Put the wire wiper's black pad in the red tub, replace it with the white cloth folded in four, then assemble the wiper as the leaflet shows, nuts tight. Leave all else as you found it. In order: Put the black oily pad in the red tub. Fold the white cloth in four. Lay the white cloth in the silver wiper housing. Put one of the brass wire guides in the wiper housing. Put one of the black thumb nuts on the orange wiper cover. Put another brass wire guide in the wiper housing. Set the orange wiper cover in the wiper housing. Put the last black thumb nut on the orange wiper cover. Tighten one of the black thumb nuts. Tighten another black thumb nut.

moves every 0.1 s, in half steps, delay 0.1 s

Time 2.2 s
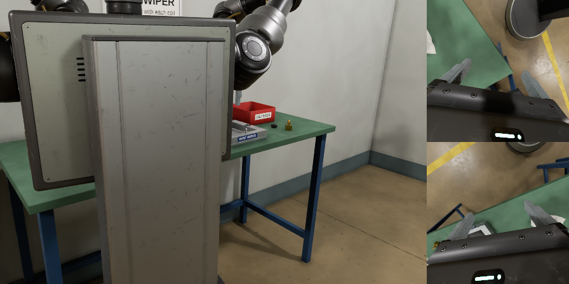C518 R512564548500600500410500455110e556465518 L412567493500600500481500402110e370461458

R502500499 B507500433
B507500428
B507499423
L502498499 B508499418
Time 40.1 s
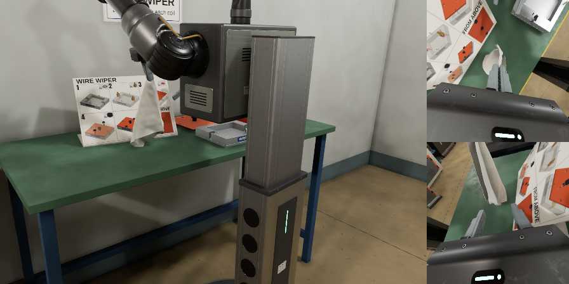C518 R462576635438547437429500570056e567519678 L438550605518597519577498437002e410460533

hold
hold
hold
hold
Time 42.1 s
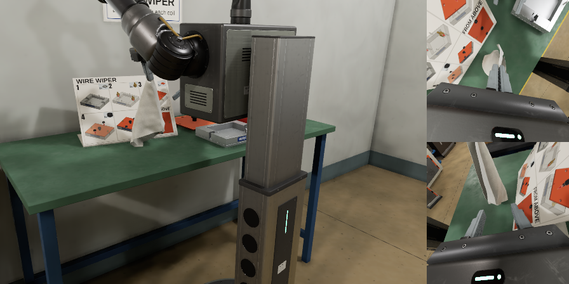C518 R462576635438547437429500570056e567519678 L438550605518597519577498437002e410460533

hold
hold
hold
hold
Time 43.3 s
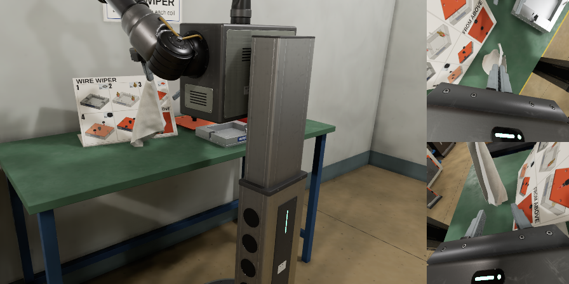C518 R462576635438547437429500570056e567519678 L438550605518597519577498437002e410460533

hold
hold
hold
hold
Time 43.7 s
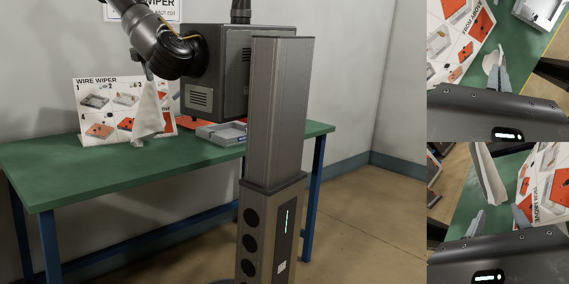C518 R462576635438547437429500570056e567519678 L438550605518597519577498437002e410460533

hold
hold
R497506484522490481484
R497512470542480463500e406412493
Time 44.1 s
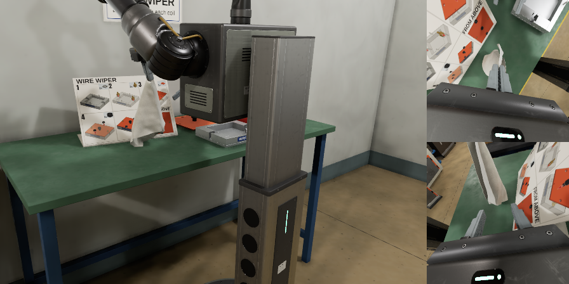C518 R462576635438547437429500570056e567519678 L438550605518597519577498437002e410460533

R494512463559472451500 Le507494501
R495516465563472451500
R495514469567472454500
R496514478568472457500
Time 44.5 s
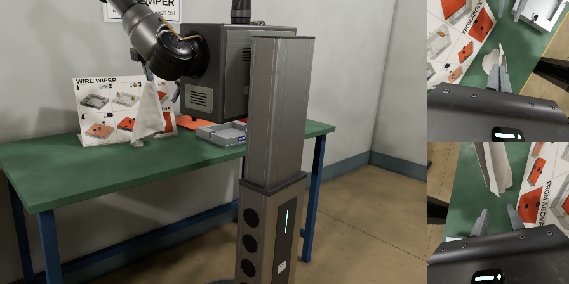C518 R461578629464578450419500558040e546501675 L438550605518597519577497437002e411459533

R494514487572472460500
R489514490565474465500
R482514484533474485500
R474516477490474507500
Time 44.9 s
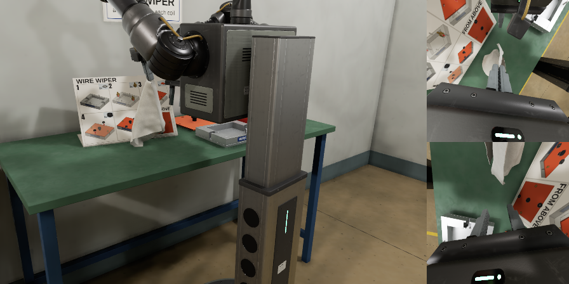C518 R460581626493599486410500543040e516484659 L438550605518597518577498436002e411459533

R473520475453476522500
R472522478433476527500e554588563
R469520481425476528500
R466518483428478525500
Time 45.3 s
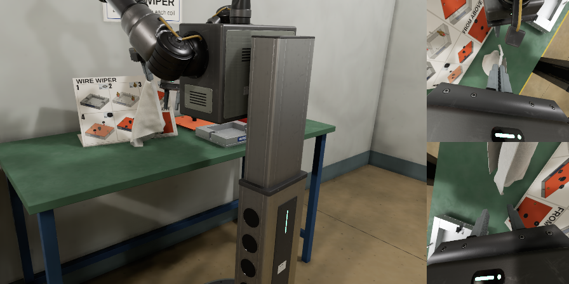C518 R455585621488593466404498528040e518492663 L438550605518596519577498437002e410459533

R474512488451486518500
hold
R499498498495498503500
R504498498
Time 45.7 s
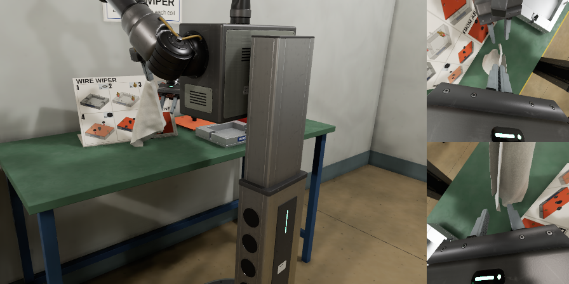C518 R450587619483575436402494519040e522507669 L437550605518596519577497437002e411459533

hold
hold
hold
hold
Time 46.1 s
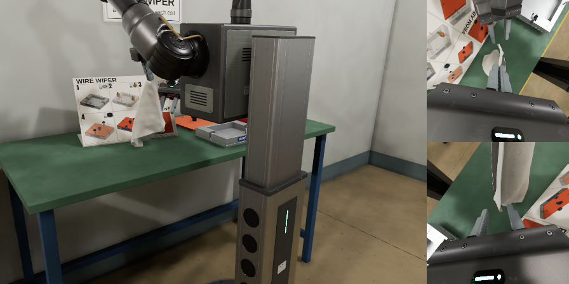C518 R451587619484575435402495518040e522507669 L438550605518597519577498437002e411459533

hold
hold
R502500499
hold
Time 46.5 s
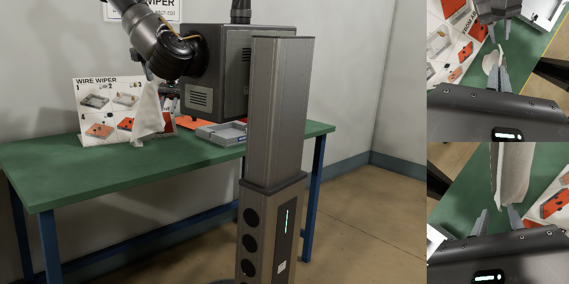C518 R451587619484575435402495518040e522507669 L438550605518597519577498437002e411459533

hold
hold
hold
hold
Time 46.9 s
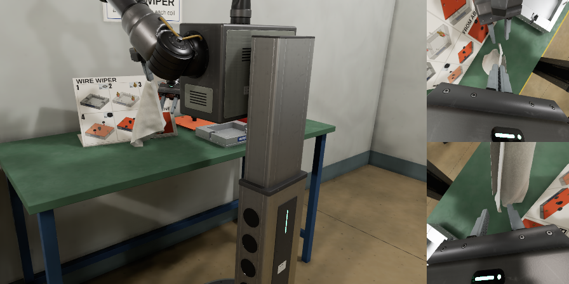C518 R451587619484575435402495518040e522507669 L438550605518597519577498437002e411459533

hold
hold
hold
hold
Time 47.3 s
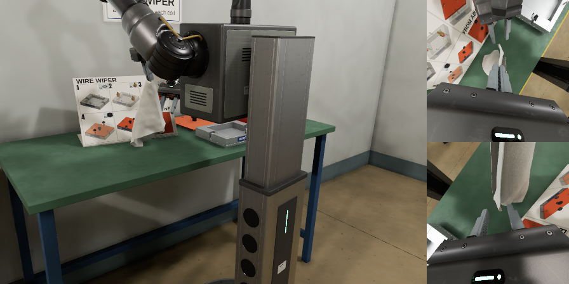C518 R451587619484575435402495518040e522507669 L438550605518597519577498437002e411459533

hold
hold
hold
hold
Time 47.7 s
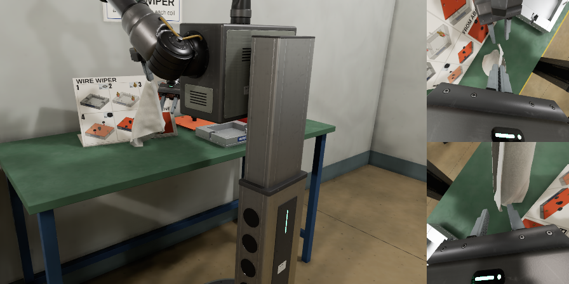C518 R451587619484575435402495518040e522507669 L438550605518597519577498437002e411459533

hold
hold
hold
hold
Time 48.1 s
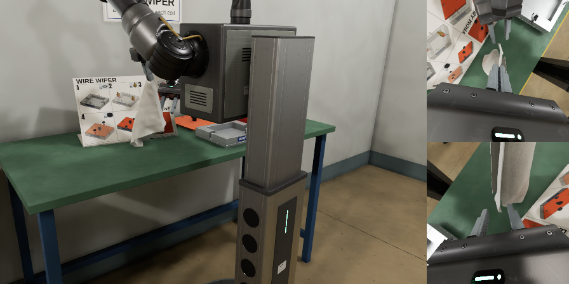C518 R451587619484575435402495518040e522507669 L438550605518597519577498437002e411459533

hold
hold
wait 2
R496516486500500500496
R494532472
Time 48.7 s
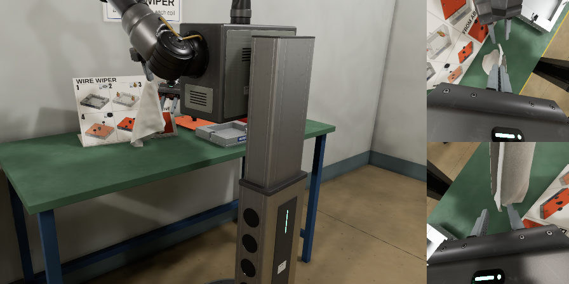C518 R451587619484575435402495518040e522507669 L438550605518597519577498437002e411459533

R491544462
R489540463
R493528475
hold
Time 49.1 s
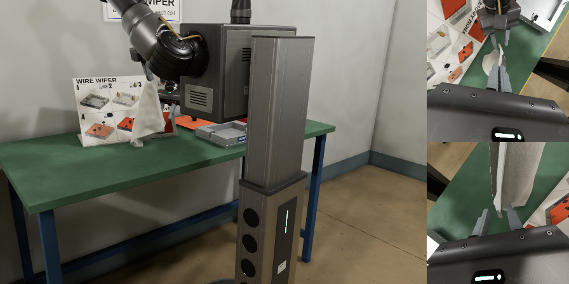C518 R449594613484575435402495518036e519512667 L438550605518597519577498437002e411459533

hold
hold
hold
hold
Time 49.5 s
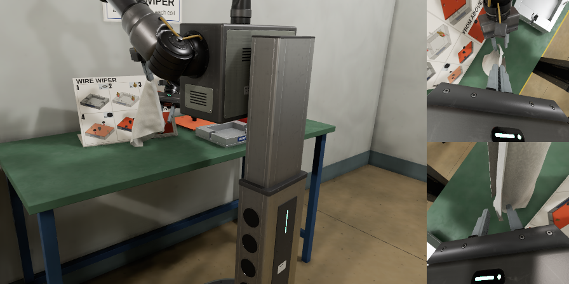C518 R449596612484575435402495518036e518513667 L438550605518597519577498437002e411459533

hold
hold
hold
hold
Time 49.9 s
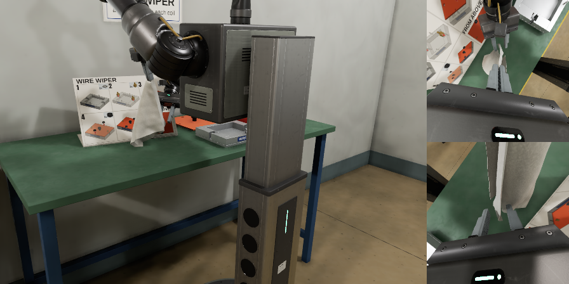C518 R449596612484575435402495518036e518513667 L438550605518597519577498437002e411459533

R502500499500498500464
R502500499500496500500
R500500500500498500500
R498500501500502500500
hold
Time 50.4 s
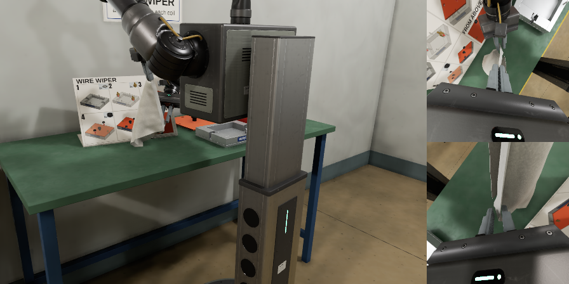C518 R449596612485575435402495517010e517513667 L438550605518597519577498437002e411459533

hold
hold
hold
hold
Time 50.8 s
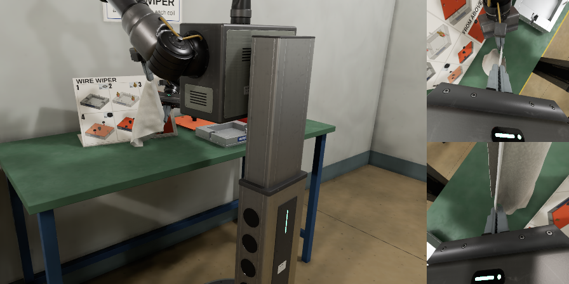C518 R449596612484574435402495518002e518513667 L438550605518597519577498437002e411459533

hold
hold
hold
hold
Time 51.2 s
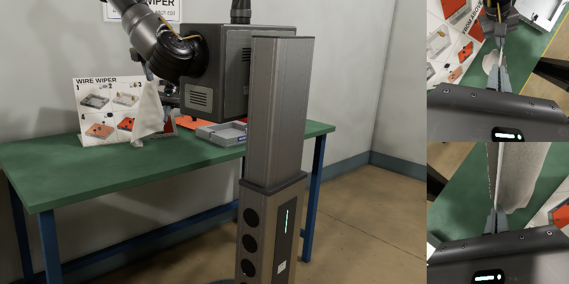C518 R449596612484574435402495518002e518513667 L438550605518597519577498437002e411459533

hold
R512472483511514499500 L496504467510528507500
R525444469522528499500 L494510434518556511500
R533422458527536496500 L495512412526572514500
R536418455528536494500 L497510407529574511500
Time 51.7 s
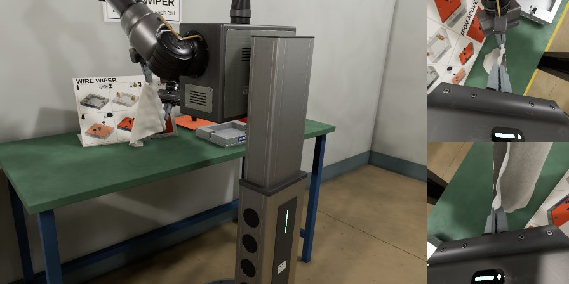C518 R451591610479578441404494526002e521509668 L437551600518596521566504425002e408458528

R533420458527536492500 L496512409529574506500
R532422461528536489500e481390458 L496514411526576503500e439538401
R533426463533534480500e453368427 L496516411510574508500e461526430
R538424463540532468500 L497516407493572519500e493498466
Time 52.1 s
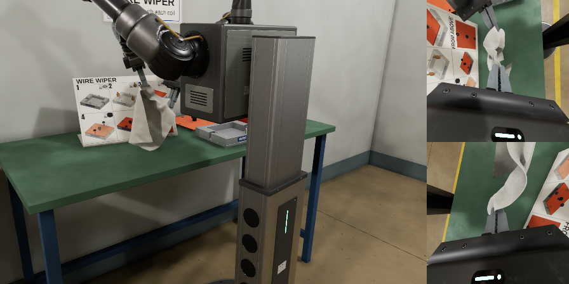C518 R457576602471588463412491547002e522492665 L437554583525593529523523405002e398461509

R542422463549530458500 L495514403479570532500e529464506
R543422465550530450500 L494514406475568540500e550446527
R539428469546528448500 L489514419478562543500
R527440477539526451500 L483520435482552542500
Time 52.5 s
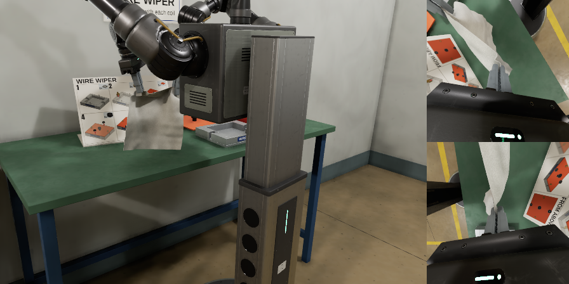C518 R465561595489599494421495561002e509465641 L436557565518598511474515405002e400458506

R504478498524516467500 L473530471488528527500
R481518522 L462542504493502514500e484532542
R467546544 L454552528494486505500e467554542
R460550556 L448554540495480504500e467558544
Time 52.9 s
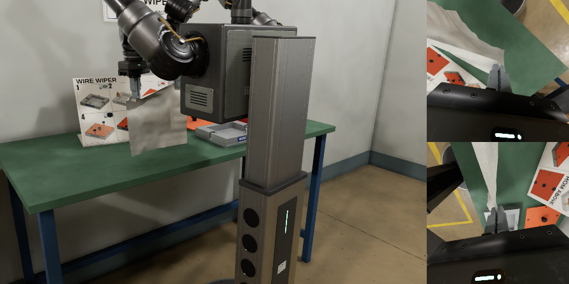C518 R466556592511599512428499569002e500458622 L432561558502600502453503412003e404455513

R455546560 L440550546495476504500e468560539
R452540562 L438544546497472503500e468562537
R449540561 L436544547497472503500
R447546562 L436550547497472503500
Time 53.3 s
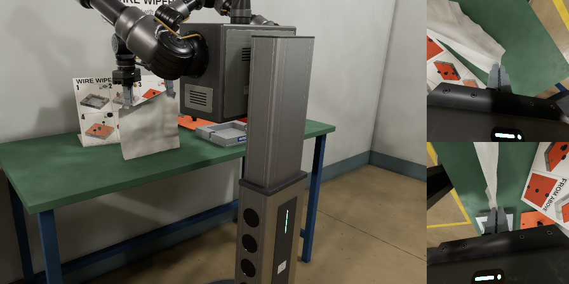C518 R457565602512599512428500570002e495465624 L423570568502600501465502406002e397467520

R452554562 L438558546495474504500
R453560561 L440564546495476504500
R456562558 L444566541497476503500
R458562552e469570510 L445566539498476505500
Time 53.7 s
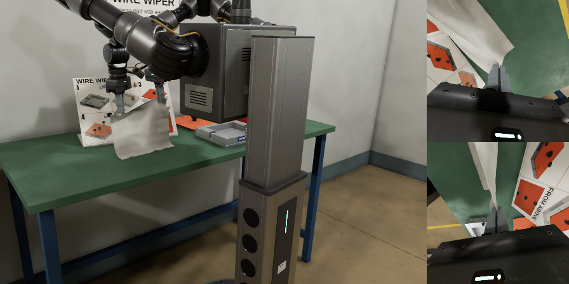C518 R446574612512599512428500570002e489474624 L413579578502600501480501402002e395476527

R463562548e472584520 L449566532498478505500
R468564546e474580516 L453566531497482503500
R472564544e477574508 L458566528497484503500
R475560540e480570505 L463564524497484503500
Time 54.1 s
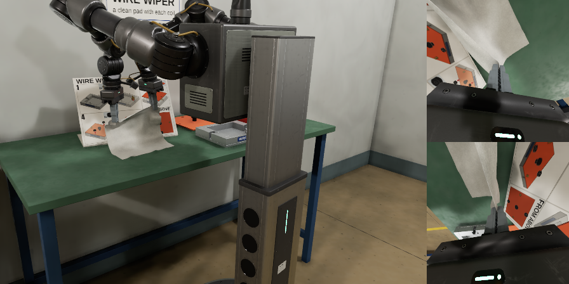C518 R438586619512599512428500570002e483488626 L405591585502600501492501400003e393487534

R487540528e487552506 L473544513
hold
hold
R508500507
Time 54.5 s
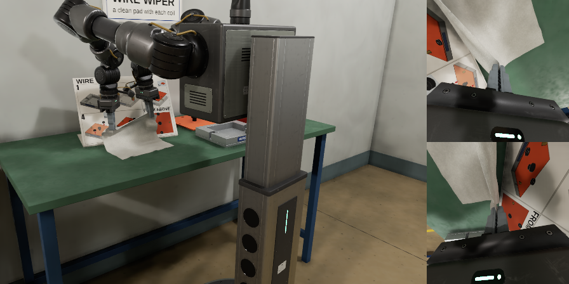C518 R434594624512599512428500570002e481497626 L400599590502600501497501400002e393493538

L492504493
hold
R517510499 L501510484497502503500
R537522481501502497500 L523516465497510503500e487516486
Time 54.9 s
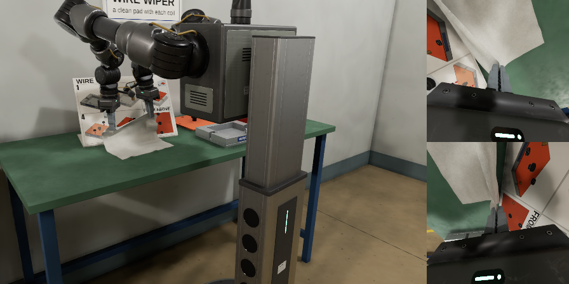C518 R434594624511599512428500569002e481497627 L401599590501600501497502400002e393494538

R557534465 L544524447497518503500e482522480
R562542458 L551530439496520502500e486520484
R559548457 L549536440496520502500
R554552460 L546542441496520502500
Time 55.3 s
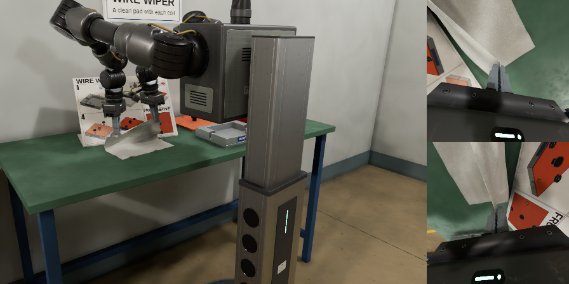C518 R441599617512599512428500570002e482499630 L408603583501600502487502401002e391496535

R549554464 L539544447497518503500
R545554468 L535542453497516503500e490544498
R538552473 L529540458496514502500e489550496
R537552476 L526542461496512502500
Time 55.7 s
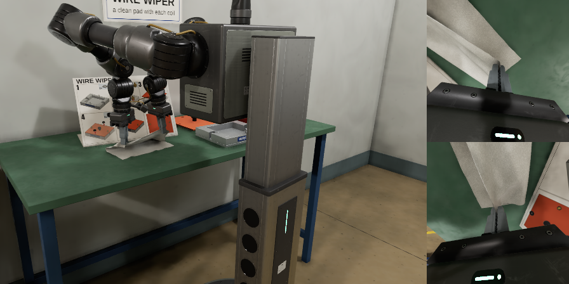C518 R450608609512599512429500570002e482505631 L417610574501600501474502403002e389501534

R530544484 L519542469496510502500
R523532492 L511542477
R513518500 L504532485
hold
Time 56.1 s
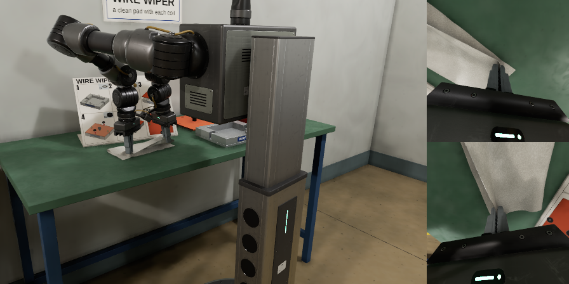C518 R454616604512599512429500570002e481511631 L422617569501600501467501406002e388509534

hold
hold
R506502508502502499534 L489504490497500503533
L484504485
